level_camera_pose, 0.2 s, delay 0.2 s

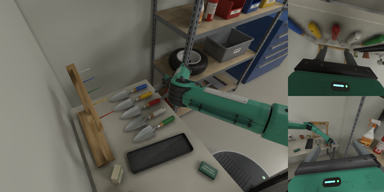R 733 351 844, -99 11 -3, -6 -29 96, 110. L 92 760 690, -70 59 -40, 50 1 -87, 58. Camera 845, 0 75 67, 100 1 0
R683588461401511497494471596110 L523690423430559460550501413058

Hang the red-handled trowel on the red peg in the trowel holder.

L518700423429559462548500412058
